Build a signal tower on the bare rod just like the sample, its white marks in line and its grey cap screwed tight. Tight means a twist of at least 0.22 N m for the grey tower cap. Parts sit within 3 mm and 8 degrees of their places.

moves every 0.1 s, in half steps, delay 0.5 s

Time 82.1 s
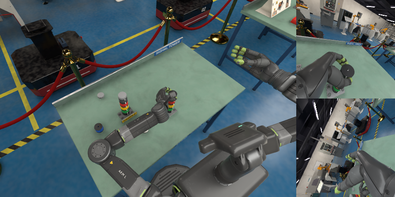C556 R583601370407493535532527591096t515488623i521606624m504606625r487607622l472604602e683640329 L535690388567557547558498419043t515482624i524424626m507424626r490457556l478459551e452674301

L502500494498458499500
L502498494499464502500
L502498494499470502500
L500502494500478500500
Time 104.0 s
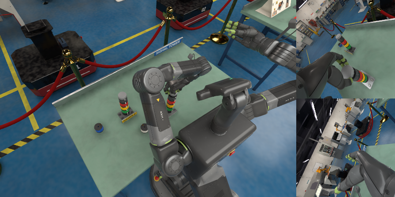C556 R588601413407493536533526591096t515488623i521606624m504606625r487607622l472604602e688640372 L535683389500600500599500513042t516483624i524427625m506425625r490457556l478458551e499616350

L497508501
L498510499
L498510499
L496508499
L496504500
L496498500
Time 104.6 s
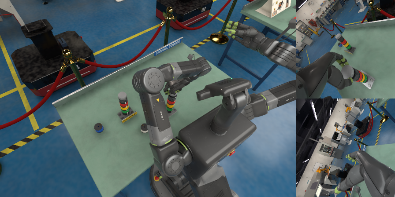C556 R588601413407493536533526591096t515488623i521606624m504606625r487607622l472604602e688640372 L535684389500600500599500513042t516483624i524427625m506425625r490457556l478458551e499616350

hold
Lt501473494
hold
hold
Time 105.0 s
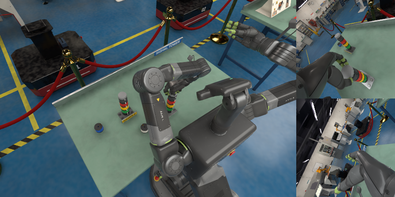C556 R588600413407493536533526591096t515488623i521606624m504606625r487607622l472604602e688640372 L535686389500600500599500513042t516483624i524427625m506426625r490457556l478458551e499616351

hold
L496500500500520500500t500474494
L497500501500544500500
L497500501500576500500e468492479
L496500500500598500500e460478460
L496500500500610500500
L496500500500614500500
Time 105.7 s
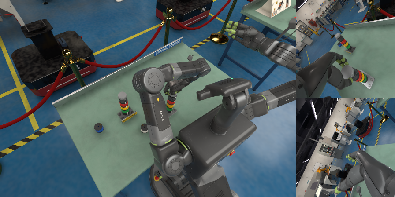C556 R588600413407493536533526591096t515488623i521606624m504606625r487607622l472604602e688640372 L535685389500600500599500513042t516483624i524427625m506426625r490457556l478458551e499616350

L496500500500616500500
L496500500500616500500
L496500500500616500500
L496500500500614500500
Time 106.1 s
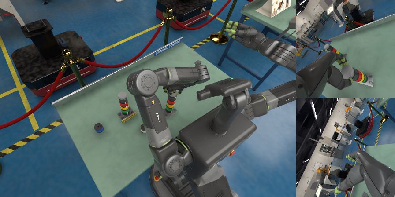C556 R588600413407493536533526591096t515488623i521606624m504606625r487607622l472604602e688640372 L536685390500600500593500462042t515484624i524427625m506426625r490457556l478458551e493615346

L496500500501614498500t499475495m501510497
L496500500501614498500e422582463
L496500500501610498500
L496500500501606498500
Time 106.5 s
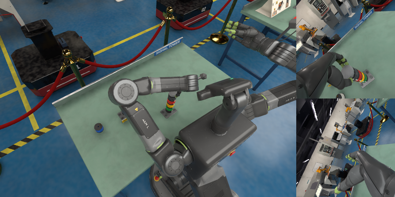C556 R588600413407493536533526591096t515488623i521606624m504606625r487607622l472604602e688640372 L536685389500600499532500405042t516484624i524427625m506426625r490457556l478458551e471622337

L495500502501602498500e474572507
L495500502501602498500
L497500503500606500500
L497502503498612499500
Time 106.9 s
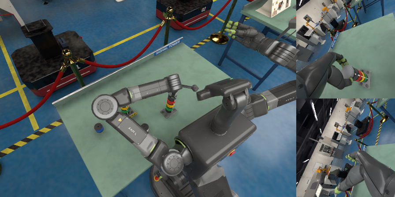C556 R588601413407493535533526591096t515488623i521606624m504606625r487607622l472604602e688640372 L536685389499600500468499405042t516483624i524427625m507426625r490457556l478458551e458634332

L497500503498616499500e537554570
L497500503498616499500
L497500503498608499500
L497500503498590499500
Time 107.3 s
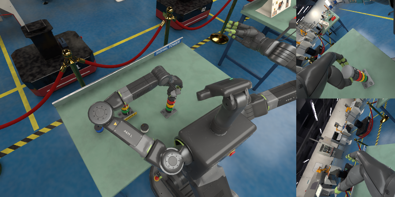C556 R588600413407493536533526591096t515488623i521606624m504606625r487607622l472604602e688640372 L536685389499600501416500446042t516483624i524426625m507425625r490457556l478458551e452647332

L497500503498564499500
L497500503498534499500e523502522
hold
hold
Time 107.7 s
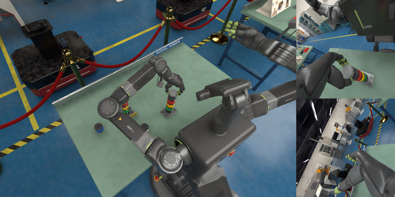C556 R588601413407493536533526591096t515488623i521606624m504606625r487607622l472604602e688641372 L536685389499600501401499517042t516483624i524426625m507425625r490457556l478458551e458658344

hold
L497500501500500500500t498476494m500512497
hold
hold
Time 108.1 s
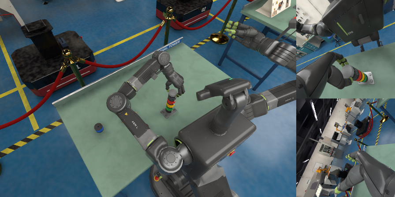C556 R588601413407493536533527591096t515488623i521606624m504606625r487607622l472604602e688640372 L536686389500600500414500551042t516483624i524426625m507425625r490457556l478458551e466661353

hold
Lt499485497i499508499m500508498
L499500502500496500500t500497500i500501500m500501500
Lt500501500i500499500m500499500
L499500502498492499500t500501500i500499500m500499500
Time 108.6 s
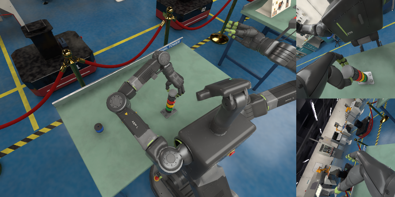C556 R588600413407493536533526591096t515488623i521606624m504606625r487607622l472604602e688641372 L536686389500600500414499552042t515482624i524426625m507425625r490457556l478458551e466661353

L499500502498476499500t500502500i499498500m500498500
L499498502500454500500t500502500i499498500m500498500
L498498499500424500500t500506500i499494500m500494500r500502502l500501502e453484449
L496498499500400500500t500504500r500503504l500501503
L496498499501388498500m499497500r500502507l501503504
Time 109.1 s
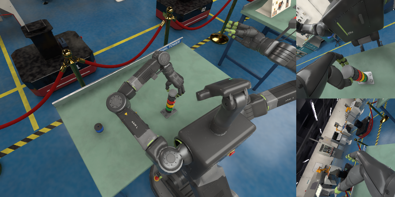C556 R588600413407493536533526591096t515488623i521606624m504606625r487607622l472604602e688641372 L536685389500600501414499550045t515484625i525425625m507423625r490457556l478458551e466661352

L498498499501386498500l501501505e459444425
L500498500501388498500r500501503
L500498500503392499500r500500502l500500503e492406439
L500498500503394499500r500500502
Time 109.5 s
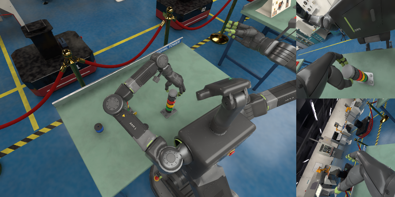C556 R588601414407493536533527591096t515488623i521606624m504606625r487607622l472604602e688640372 L536686390499600500403499525052t515487625i524421625m507420625r490457556l478459551e461660348

L498496499501398498500t500499500r500500502l500500502
L498498499501396498500
L497498501500392500500r500500501e564406508
L497498501500390500500
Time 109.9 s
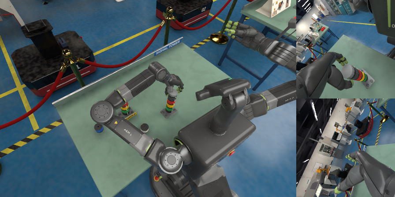C556 R588600413407493536533526591096t515488623i521606624m504606625r487607622l472604602e688641372 L536686389499600499411499454058t515490625i524417625m506417625r490460563l479461557e453650334

L497498501500384500500
L498500499500384500500e607426540
L496500500500384500500
L496498500500382500500e616450539
